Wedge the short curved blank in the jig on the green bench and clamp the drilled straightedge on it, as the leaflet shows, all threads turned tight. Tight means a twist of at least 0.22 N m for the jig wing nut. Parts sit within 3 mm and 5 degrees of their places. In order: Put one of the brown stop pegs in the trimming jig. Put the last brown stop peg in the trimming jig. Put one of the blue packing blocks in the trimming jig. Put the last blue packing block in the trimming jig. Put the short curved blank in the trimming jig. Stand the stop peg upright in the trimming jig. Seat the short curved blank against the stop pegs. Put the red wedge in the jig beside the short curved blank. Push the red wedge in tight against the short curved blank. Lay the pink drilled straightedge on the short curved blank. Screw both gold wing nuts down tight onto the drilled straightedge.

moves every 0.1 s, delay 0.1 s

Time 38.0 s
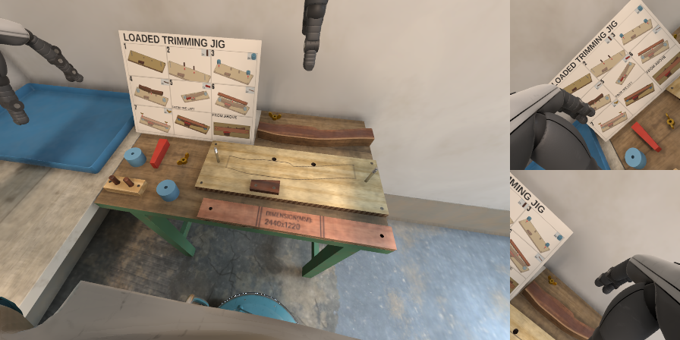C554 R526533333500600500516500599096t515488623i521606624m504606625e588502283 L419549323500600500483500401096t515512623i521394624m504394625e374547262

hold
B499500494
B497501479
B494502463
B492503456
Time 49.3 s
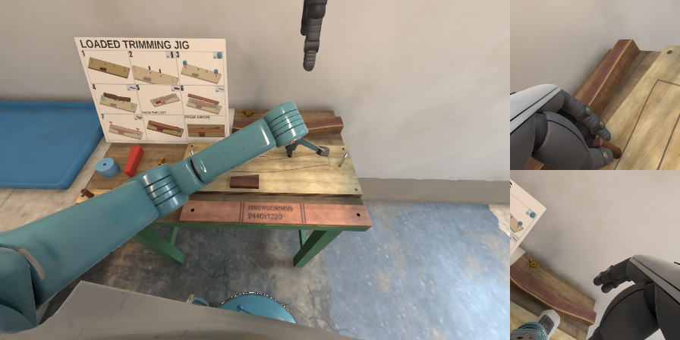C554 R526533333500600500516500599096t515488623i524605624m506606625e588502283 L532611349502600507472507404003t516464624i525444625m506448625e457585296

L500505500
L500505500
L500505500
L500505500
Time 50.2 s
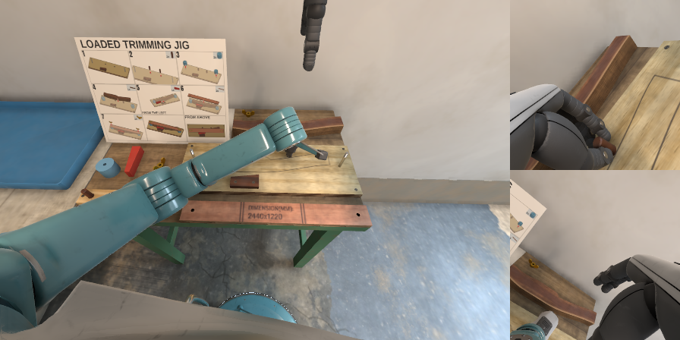C554 R526533333500600500516500599096t515488623i524605624m506606625e588503283 L532614349502600507472507404004t516465624i524443625m506448624e457586296

Lt500501500
Lt500502500i500499500m500498500
Lt500502500i500498500m500497500
Lt500506500i500494499m500491500
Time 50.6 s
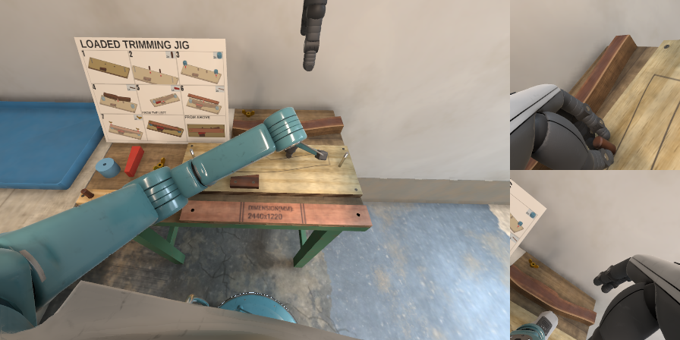C554 R526533333500600500516500599096t515488623i524605624m506606625e588503283 L532614349502600507472507404008t515467624i525441626m506446625e457586296

Lt500511500i500488499m500484500
Lt500512501i499487500m500484501
Lt500508501
Lt500503500
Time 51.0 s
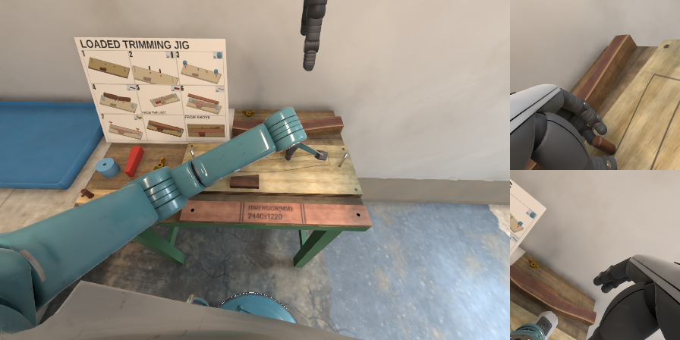C554 R526533333500600500516500599096t515488623i524605624m506606625e588502283 L532614349502600507472507404034t515478624i524429625m506430625e457586296

Lm500498500
hold
hold
L499498500
L497488499
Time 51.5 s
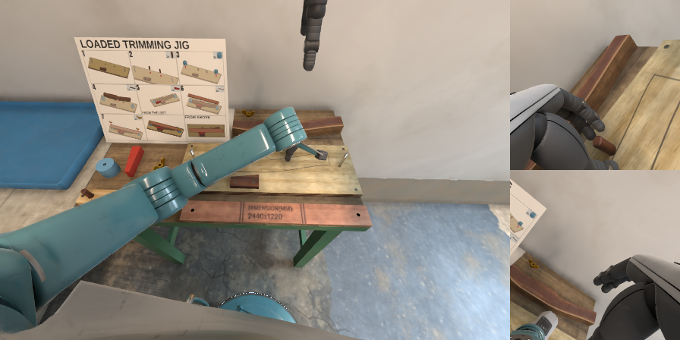C554 R526533333500600500516500599096t515488623i524605624m506606625e588502283 L531614349502600507472507404037t515479624i524427625m506427625e457586296

L492479498
L478476494
L462478491499500500500
L452483488e459503500
